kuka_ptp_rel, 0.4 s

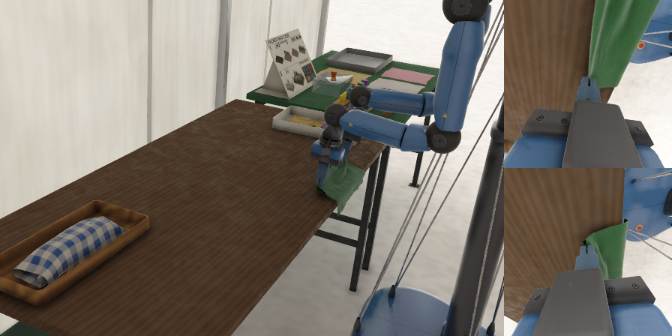R joints -28 -4 99 -3 -89 120, 398 -59 851, 11 0 -99, -99 3 -11, 2. L joints -4 -8 103 0 -89 -87, 406 191 851, 10 0 -100, -99 3 -10, 2. Torso joints 782. Base. Camera -31 1911 1632, 34 -85 -40, -92 -39 7

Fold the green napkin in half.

R: PTP_REL {A1 5.25, A2 11.62, A3 -15.09, A4 2.68, A5 -1.57, A6 -4.72}
R: GRIP(1.2)
L: PTP_REL {A1 0.58, A2 12.35, A3 -15.07, A4 0.18, A5 -2.78, A6 -1.03}
L: GRIP(0.8)
